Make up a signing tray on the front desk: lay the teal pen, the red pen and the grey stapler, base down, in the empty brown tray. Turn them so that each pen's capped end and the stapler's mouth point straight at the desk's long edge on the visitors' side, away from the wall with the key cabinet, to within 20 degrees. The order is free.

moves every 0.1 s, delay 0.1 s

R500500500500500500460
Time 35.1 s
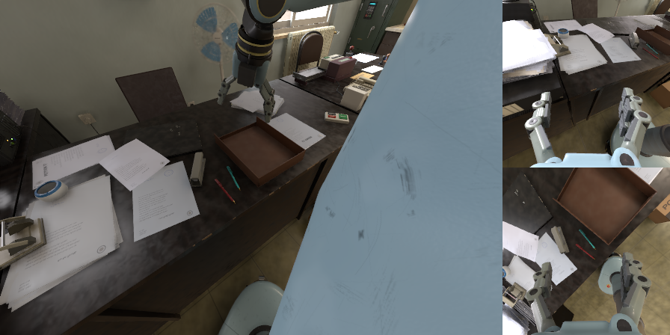C548 R496556355484595526596521480104e582489353 L382590207486549586598494519104e460539128

R498503499500498500460
R496508499499495499460
R491518497497489498460
R486528495495484497460
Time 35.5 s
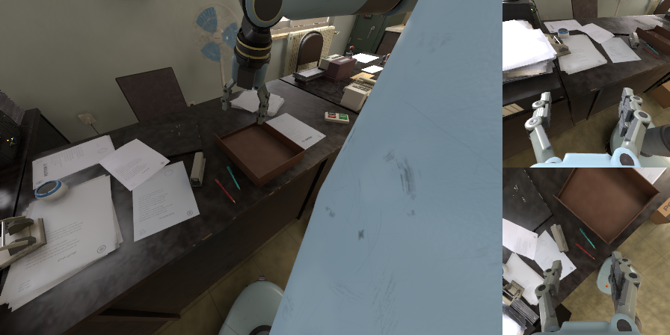C548 R495559354484596524597520484073e583496350 L382590207486549586598494519104e460539128

R481536492495479495460
R479541491495475494472
R477544490495473493500
R477546491495472492500
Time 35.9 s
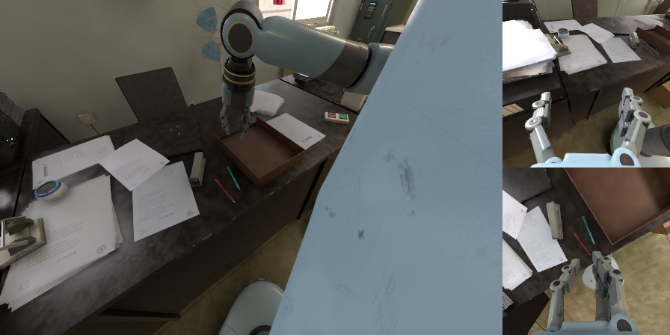C548 R487573351486598511598513513024e575529333 L382590207486549586598494519104e460539128

R476547491496471492500
R477547491497471491500
R480541492498474492500
R484532494499480493500
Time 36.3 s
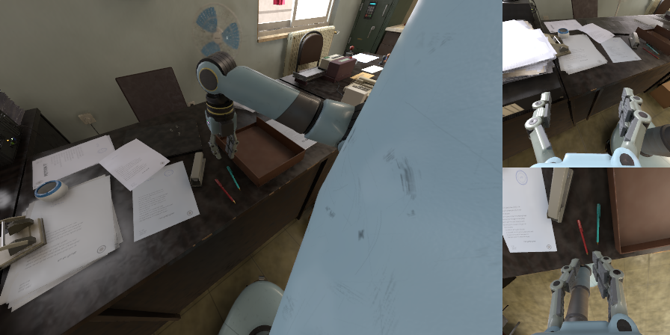C548 R478592347495600501587504550024e555547315 L382590207486549586598494519104e460539128

R491520497500487496500
R497509499
hold
hold
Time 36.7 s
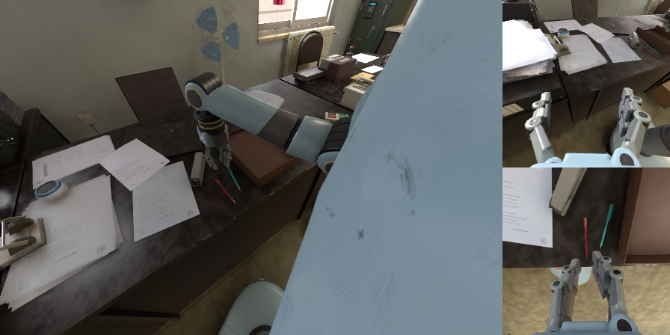C548 R474599346500600500578500563024e545551309 L382590207486549586598494519104e460539128

hold
R500500500
R500504500e500504500 L500504500e500504500
R500511500e500511500 L501510500e500511499
R500519500e500519500 L501519500e500519499
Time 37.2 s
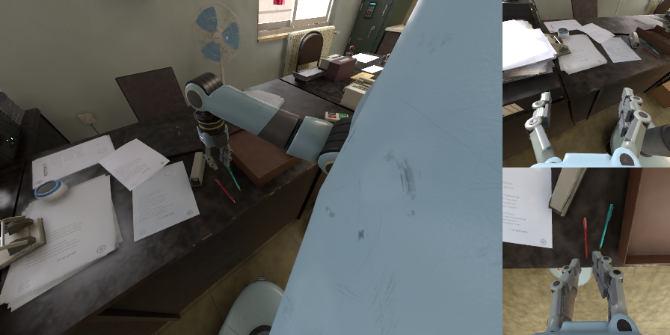C548 R474599346500600500578500562023e545550308 L382590207486549586598494519104e460539128

R500525500e500523499 L500525500e500523501
R500528500e500524499 L500528500e500525503
R500526500e500523499 L500526500e500524502
R501524499e500523500 L500524499e500523501
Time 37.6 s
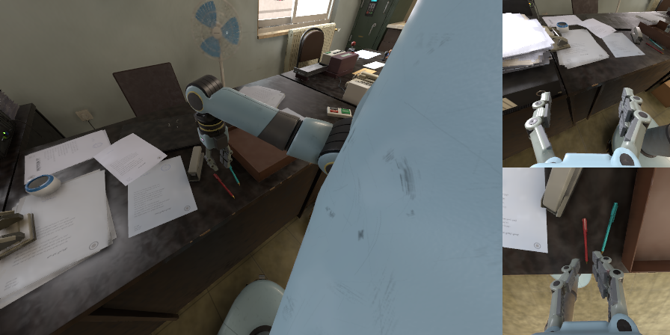C548 R475601346500600500578500562024e545550308 L382592208486549586598494519104e460538129

R501522499e500522500 L500522499e500522500
R500522500e500522500 L500522500e500522499
R500520500e499522501 L500521500e500522499
R500521500e500523501 L500521500e500522499
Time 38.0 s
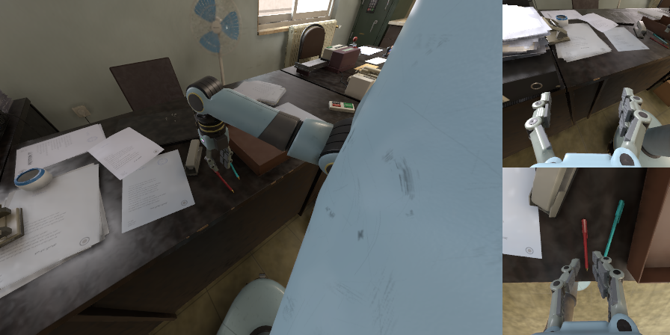C548 R475601346500600500578500562024e545550308 L382592207486549586598494519104e460538129

R500521500e500523501 L500521500e500522499
R500523500e500523501 L501523500e500522499
R500519500e500522502 L500520500e500521498
R500514500e500520503 L500514500e499517495
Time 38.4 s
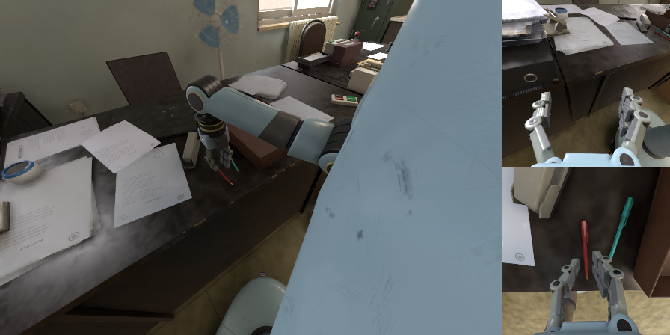C548 R475601346500600500578500562024e545550308 L382592207486549586598494519104e460538129

hold
hold
hold
hold
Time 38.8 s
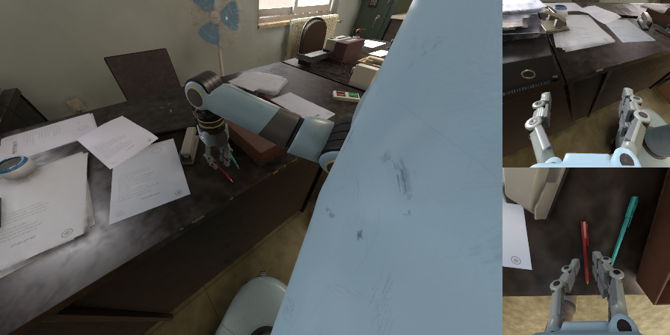C548 R475598346500600500578500562024e545551309 L382590207486549586598494519104e460538127

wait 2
R501501499
R502503498
R502504497
R502504496
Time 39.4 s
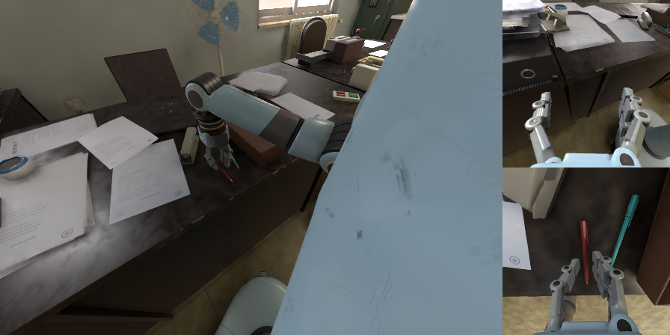C548 R475599345500600500578500562024e546551308 L382590207486549586598494519104e460538127

R502504496500499499500
R502505496
R501506497
R501506499
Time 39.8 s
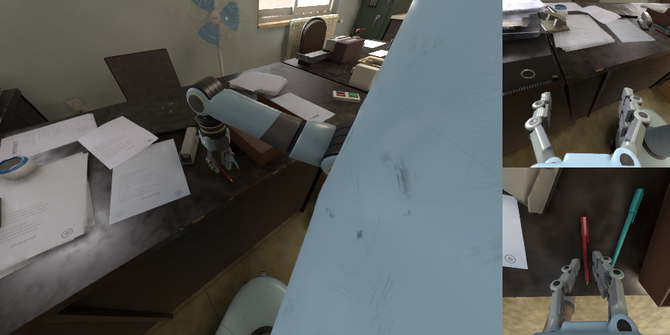C548 R476601344501600500578499563024e546551307 L382590207486549586598494519104e460538127

R501506500
R501506500
R500506500
R500506500
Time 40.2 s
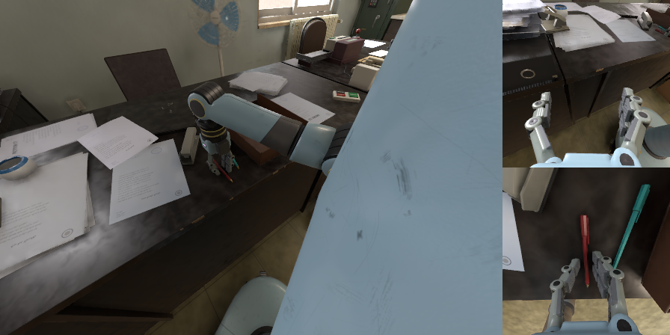C548 R476603344501600500578499563024e546552306 L382590207486549586598494519104e460538127

R500500500
hold
hold
hold
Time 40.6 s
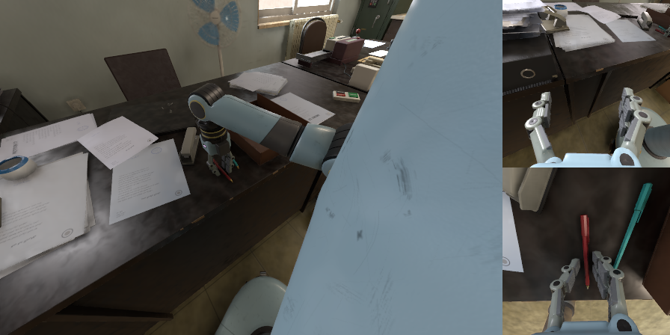C548 R476604343501600500578499563024e546552305 L382590207486549586598494519104e460538127

hold
hold
R500501501500500501500
R500502501500500501477
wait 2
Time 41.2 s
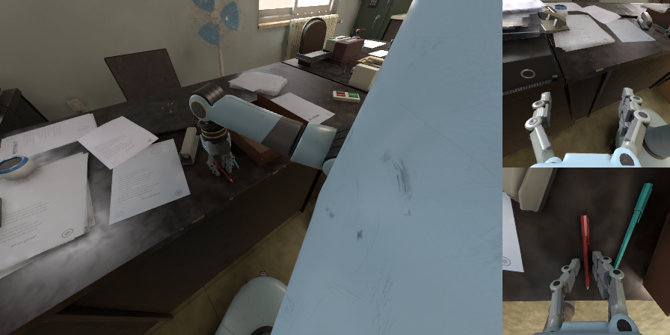C548 R476604344500600500578500563023e546552306 L382590207486549586598494519104e460538128

R500502500
hold
hold
R500500500
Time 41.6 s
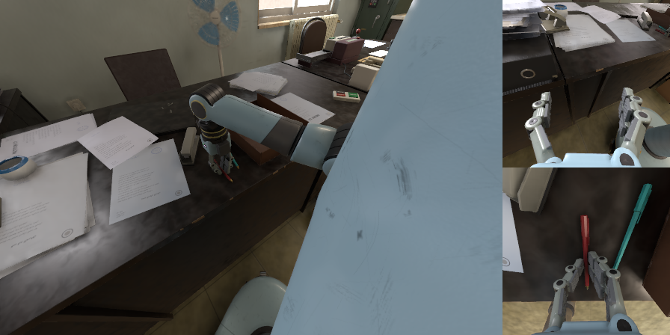C548 R476604344500600500577500563008e546551306 L382590207486549586598494519104e460538127

R500493500
R500484500501500501500
R499472500504500505500
R499465500508500508500
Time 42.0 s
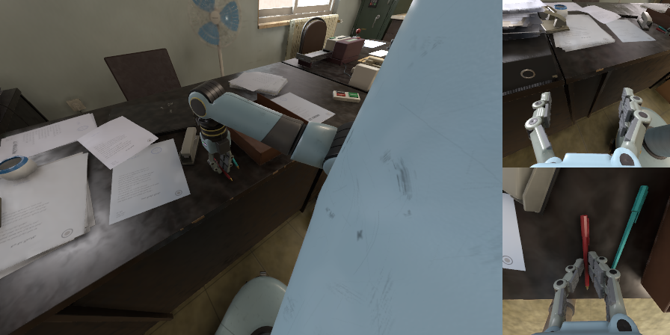C548 R476601344499600501578500563008e547551306 L382590207486549586598494519104e460538127

R499462501511500511500
R499464501512500512500
R498467502512500513500
R498470502512500513500
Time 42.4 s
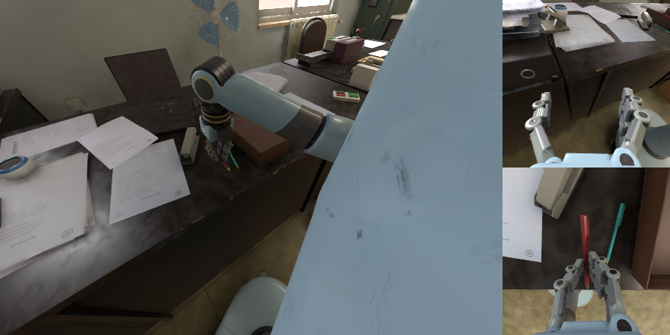C548 R476587344486598514578502563008e556550307 L382590207486549586598494519104e460538127

R498476502510500511500
R499482501508500508500
R499490501
hold
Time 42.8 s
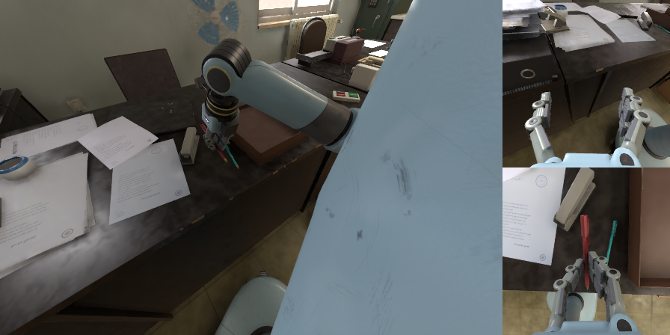C548 R475577345472592527577505563008e564548307 L382590207486549586598494519104e460538127

hold
hold
hold
R503498503500507504500
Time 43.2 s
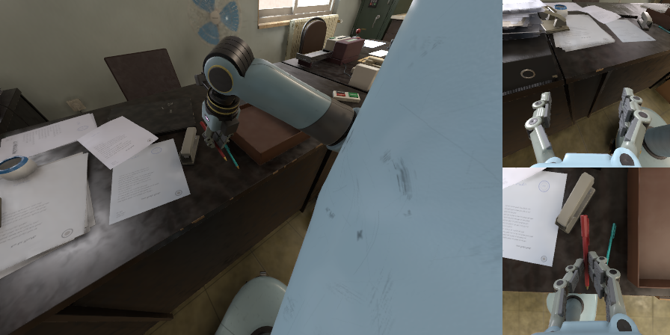C548 R475577345471591529577505564008e565548307 L382590207486549586598494519104e460538127

R506497507499514508500
R509495512499522512500
R511494515499527515500
R513495518496533516500
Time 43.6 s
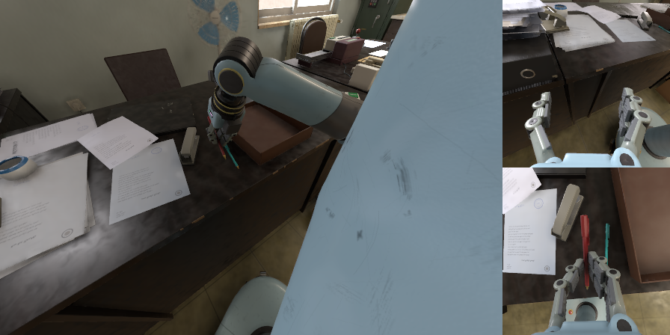C548 R477575348467588534588515545008e570545309 L382590207486549586598494519104e460538127

R515498520492537515500
R517500521489539515500
R517501521488539515500
R517500520488539515500
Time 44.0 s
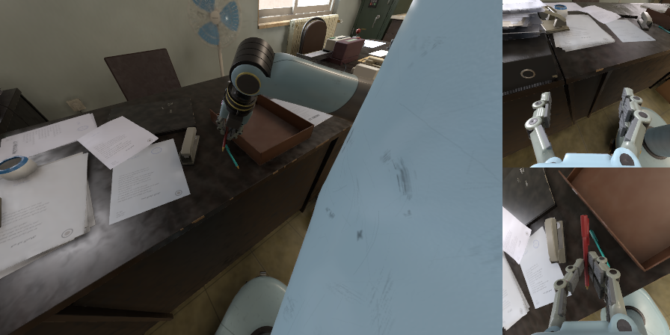C548 R483574356468585541593537496008e579537317 L382590207486549586598494519104e460538127

R517500520489539515500
R517500520490539516500
R517499521490539516500
R517499520490539516500
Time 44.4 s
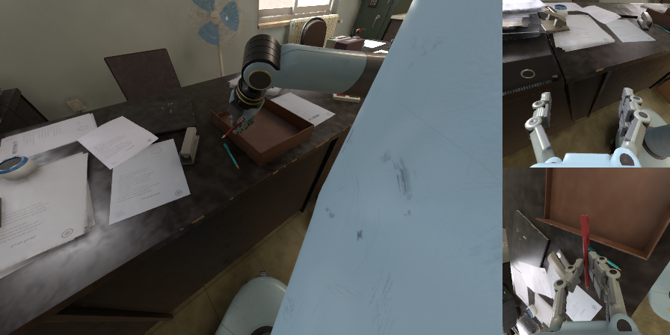C548 R490575365472585545567550445008e584526328 L382590207486549586598494519104e460538127

R516500520490539516500
R516501520490539516500
R517501520489538516500
R517504518487537512500
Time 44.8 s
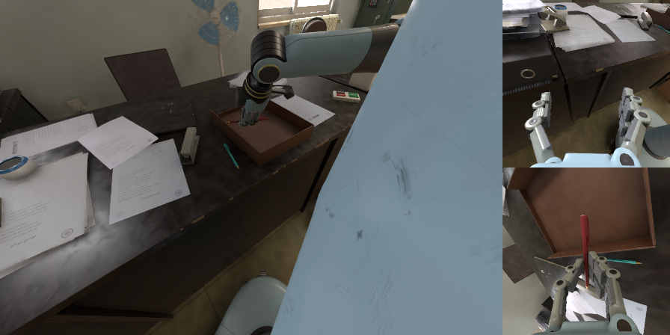C548 R496575373478586546517550415008e587514337 L382590207486549586598494519104e460538127

R515507516484534509500
R513509514481532506500
R512510513481530504500
R512511511481529501500
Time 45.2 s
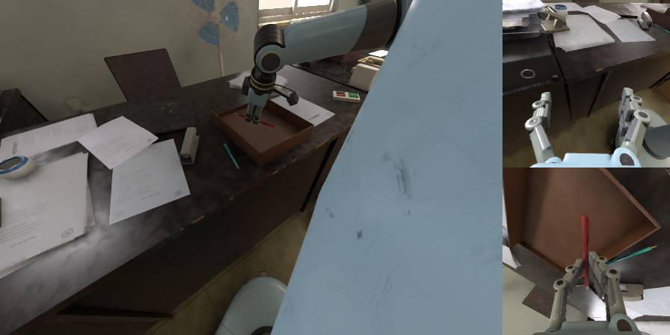C548 R502578379486593534470528409008e586504345 L382590207486549586598494519104e460538127

R512514511481529500500
R512519512482529499500
R512526512484529499500
R510536510487524498500
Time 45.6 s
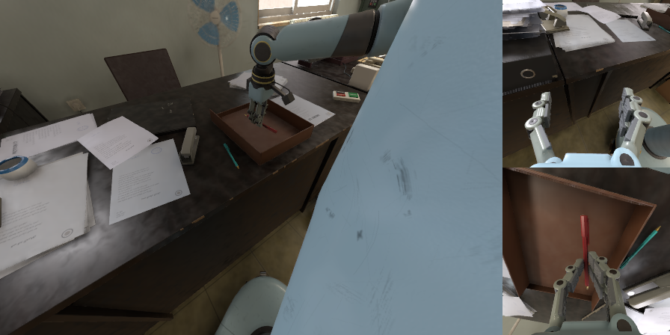C548 R507584384495599512436506424008e581510344 L382590207486549586598494519104e460538127

R507542507491518498500
R504537503495510498500
R502526501
R501515500
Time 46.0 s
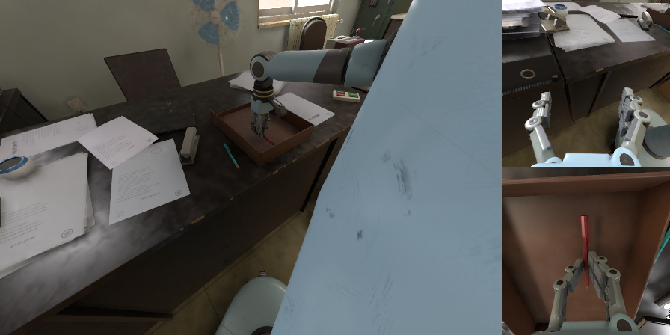C548 R509599386499600500420499440008e572524339 L382590207486549586598494519104e460538127

R500508500501500500510
R500503500
R500501500500500500500
hold
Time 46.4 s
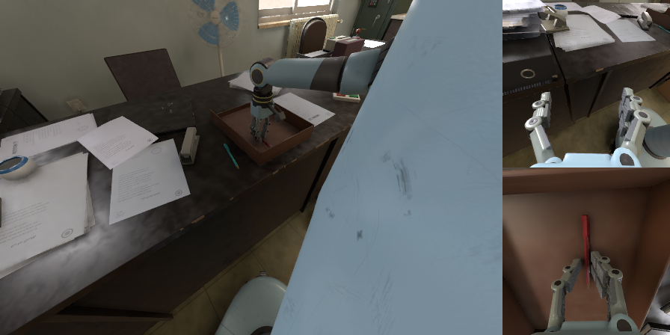C548 R509602386499600500420500440018e570527337 L382590207486549586598494519104e460538127

hold
hold
hold
R501493500
R500484500501500500500
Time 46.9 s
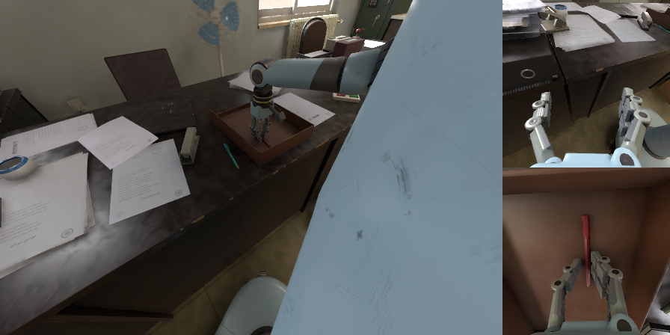C548 R509602386499600500420500440018e570527337 L382590207486549586598494519104e460538127

R497473499506501501500
R493467496511502503500
R488467491515502506500
R483471487517502508500
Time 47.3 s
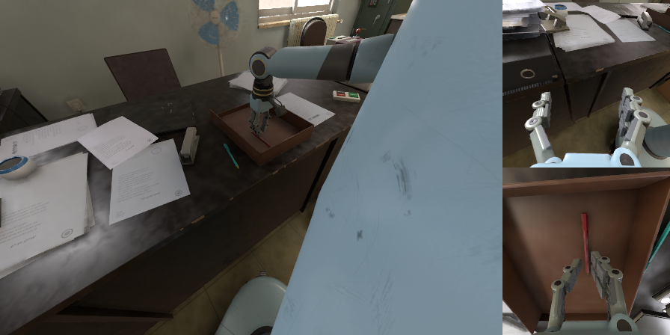C548 R508593386498600508419503441018e576521340 L382590207486549586598494519104e460538127

R475478481516504510500
R469483475513505510505
R465491470503506507500
R464498468493507503500
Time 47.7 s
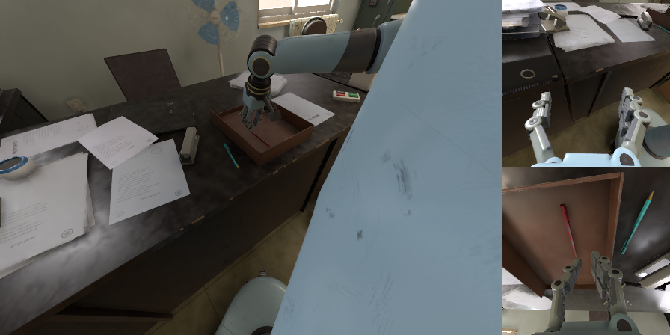C548 R499584379487595530416505446019e582518338 L382590207486549586598494519104e460538127

R467507471485506498500
R473513475483505494500
R480522479482504491500
R485529483484503491500
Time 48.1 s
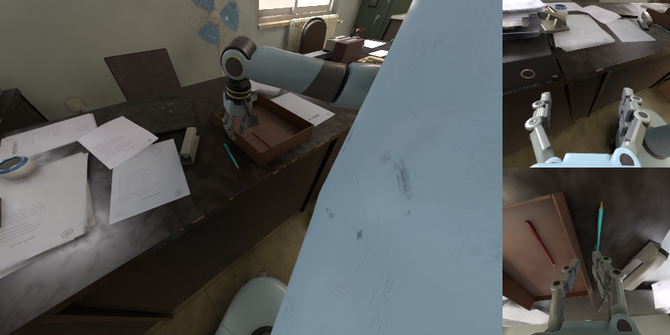C548 R486585367490598516412499453023e566536329 L382590207486549586598494519104e460538127

R491532488489502493500
R496528494495501497500
R500517498
R501506500500500500500
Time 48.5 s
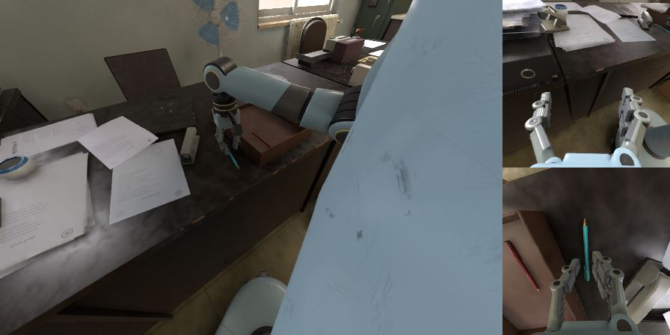C548 R482597362500600500410500456023e552544322 L382590207486549586598494519104e460538127

hold
hold
hold
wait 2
R500499501
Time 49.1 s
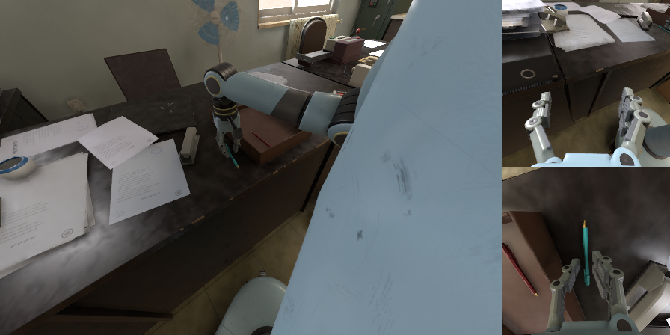C548 R482599362500600500410500456023e551544322 L382590207486549586598494519104e460538127

hold
hold
R501500500
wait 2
R501504498
R502509497
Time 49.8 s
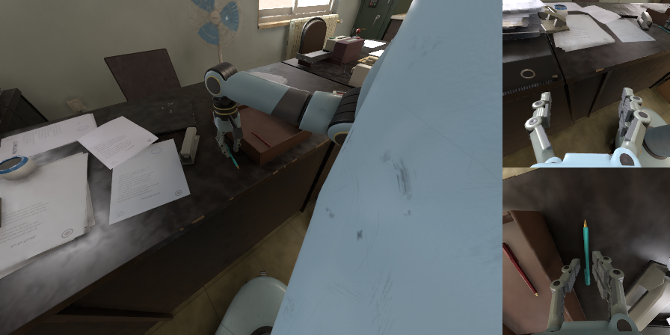C548 R482599362500600500410500456023e551544322 L382590207486549586598494519104e460538127

R502515497
R501515498
R500511499
hold
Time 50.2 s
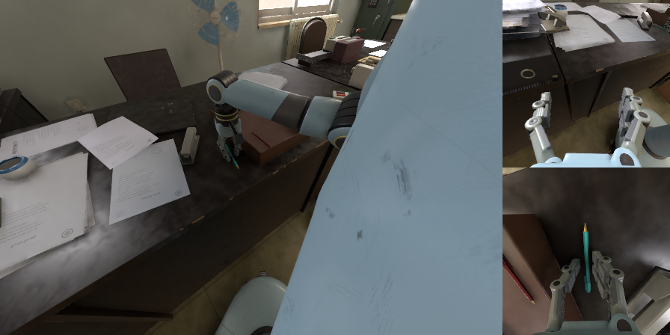C548 R483604361500600500410500456023e551545320 L382590207486549586598494519104e460538127

hold
R500502501500501500490
R500502501500501500490
R501502501500500500480
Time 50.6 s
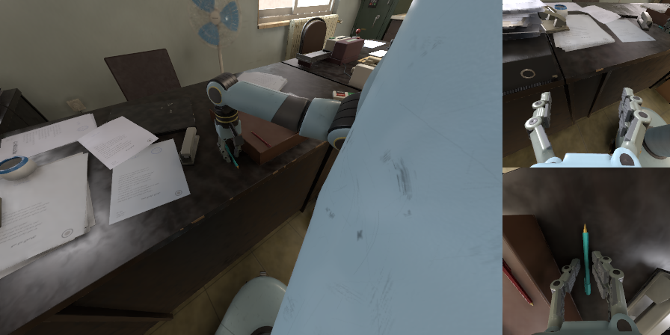C548 R482604361500600500410500456020e551545320 L382590207486549586598494519104e460538128

R501502500
R501502500
hold
hold
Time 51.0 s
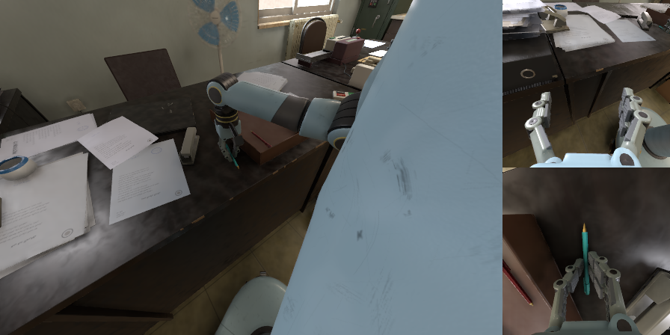C548 R482604361500600500410500456008e551545320 L382590207486549586598494519104e460538127

hold
R501500500
R501493500
R500484500502500501500
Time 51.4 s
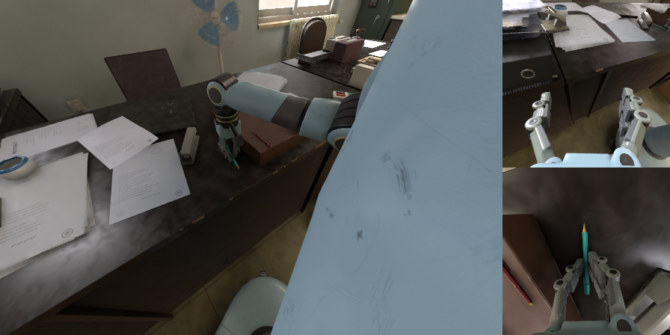C548 R482604361500600500410500456008e551545320 L382590207486549586598494519104e460538128

R499472501506500504500
R499465501509500507500
R499462502512500509500
R499464502513500510500
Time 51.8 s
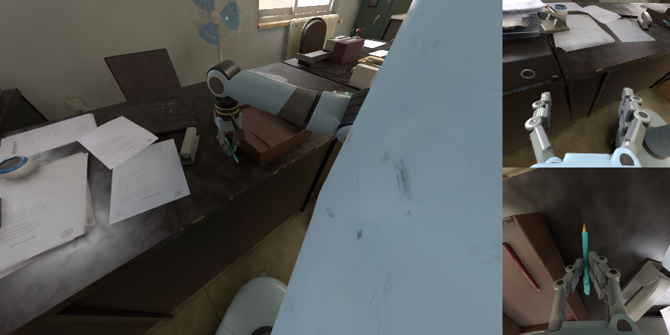C548 R482595361495600507410499456008e557543322 L382590207486549586598494519104e460538127

R498467501514500510500
R498470501514500510500
R498476501512500509500
R499482501509500507500
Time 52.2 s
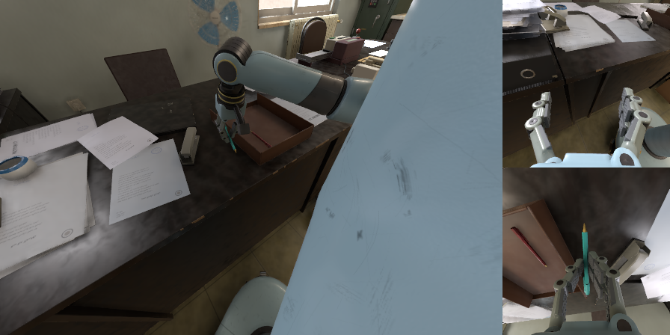C548 R482581362482595526411495456008e568539324 L382590207486549586598494519104e460538127

R499490501505500504500
hold
hold
hold
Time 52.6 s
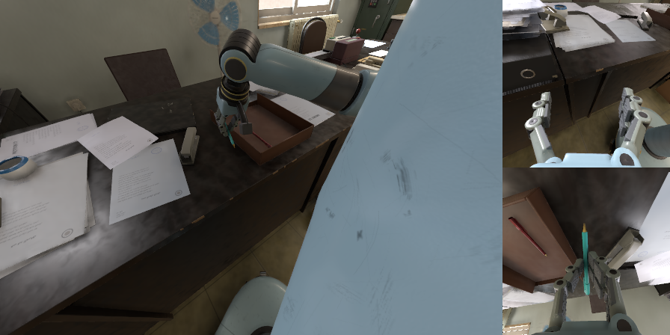C548 R482577362476591534411493455008e572536324 L382590207486549586598494519104e460538127

hold
R502499501503493498500
R503497503507486496500
R505495505513480495500
R506493507517476494500
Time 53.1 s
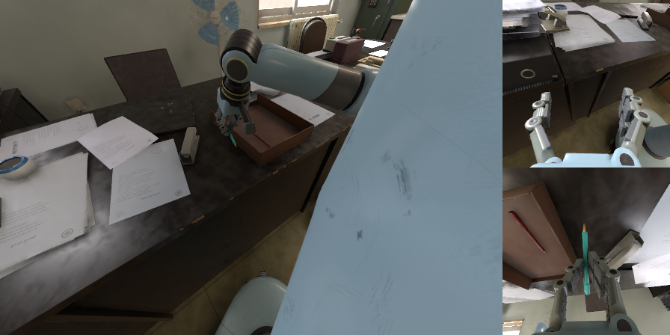C548 R482576363475590535415497447008e574535325 L382590207486549586598494519104e460538127

R507495508517470489500
R508497509514465484500
R509500509513464480500
R509500509513464480500
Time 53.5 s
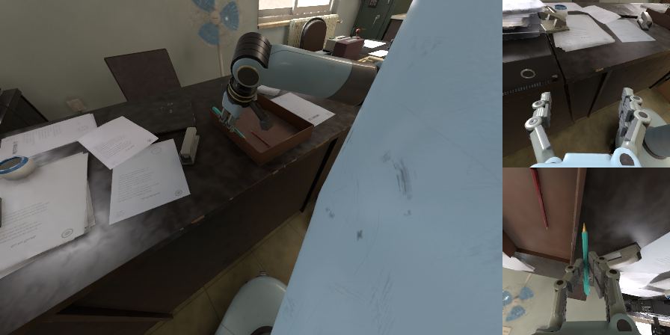C548 R485574366471585543443521420008e579531327 L382590207486549586598494519104e460538127

R510500508513464479500
R510500509512463479500
R509500509512463479500
R509500509512463479500
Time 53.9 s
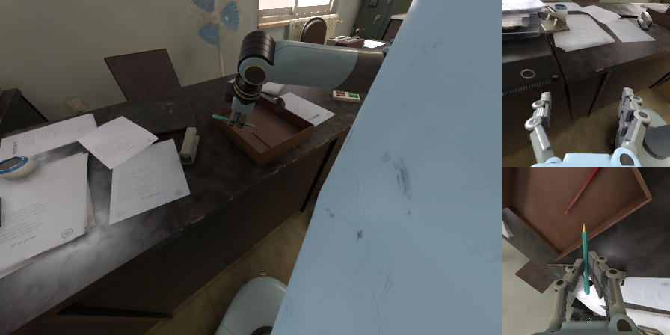C548 R488574370474585545497546411008e582525331 L382590207486549586598494519104e460538127

R509500508512463479500
R509499509512463479500
R510499509511464478500
R510500509511464478500
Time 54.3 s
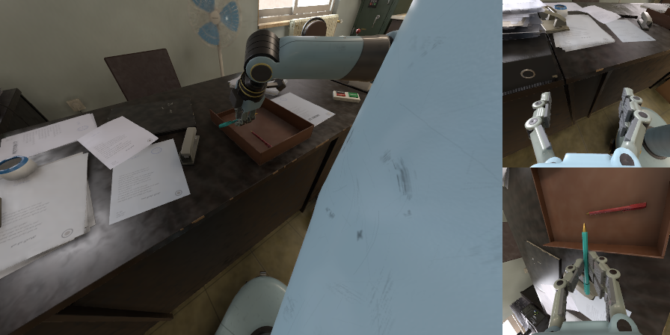C548 R492574373475585546553552433008e585519335 L382590207486549586598494519104e460538127

R509502508508464478500
R509503507504465478500
R508506506499468479500
R508508506495470480500
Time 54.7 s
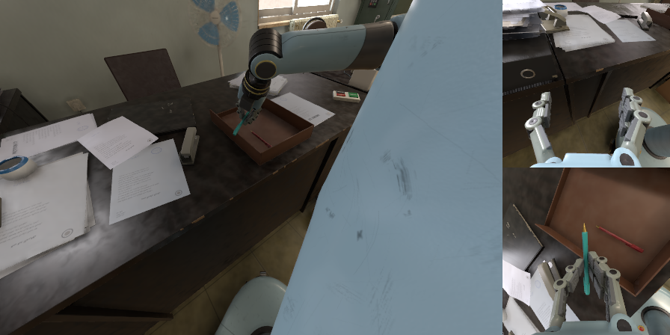C548 R496575377479587544590535474008e586513339 L382590207486549586598494519104e460538127

R507509505491472482500
R507509504489472484500
R507511504488472485500
R507514504488472487500
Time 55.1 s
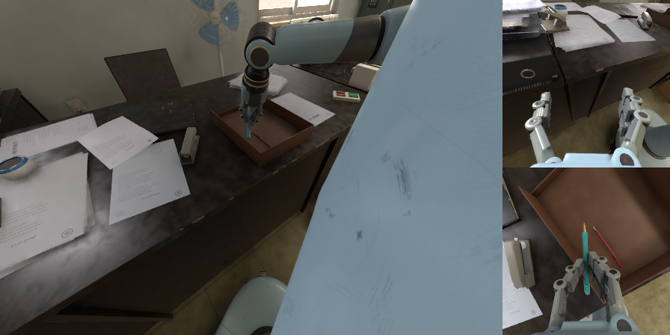C548 R498579379487595528599510510008e582513342 L382590207486549586598494519104e460538127

R507521504488471489500
R507528504488472491500
R506537503490477493500
R504540502493483495500
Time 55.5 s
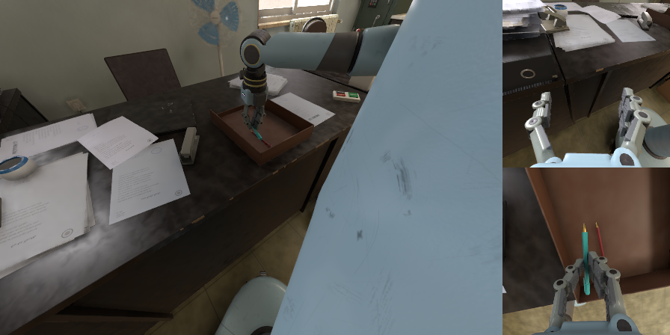C548 R501587380496600507588500547008e574522340 L382590207486549586598494519104e460538127

R503534501496491497500
R502523500499496499500
R501513500
R500507500501500500510
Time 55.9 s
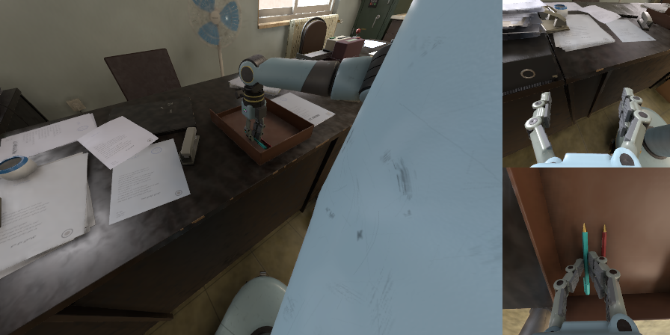C548 R502600381500600499580500560008e566531335 L382590207486549586598494519104e460538127

R500503501
hold
hold
hold
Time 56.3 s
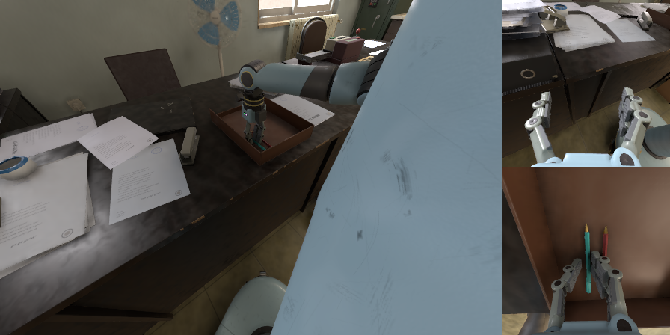C548 R502602381501600500580500560018e565532334 L382590207486549586598494519104e460538127

hold
hold
R500492500500500501500
R498483500502500502500
